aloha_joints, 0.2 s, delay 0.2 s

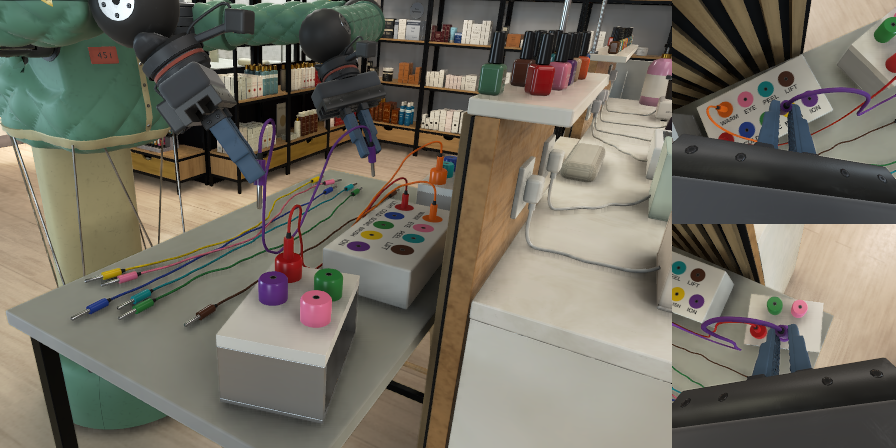R joints 97 49 -93 83 89 -55 -11, 1009 -326 257, 53 28 -80, 66 -73 19, 12. L joints 95 25 -95 90 63 -67 43, 956 -24 220, 59 -11 -80, -42 -88 -19, 12. Torso joints 617. Camera 1424 -697 425, -57 72 -39, 77 63 4
[1.666, 0.435, -1.650, 1.569, 1.095, -1.175, 0.746, 0.11, 1.689, 0.858, -1.625, 1.447, 1.559, -0.967, -0.189, 0.11, 0.617]

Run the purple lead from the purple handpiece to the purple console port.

[1.564, 0.376, -1.594, 1.475, 1.056, -1.007, 0.828, 0.00, 1.580, 0.832, -1.517, 1.308, 1.825, -0.965, -0.435, 0.00, 0.617]
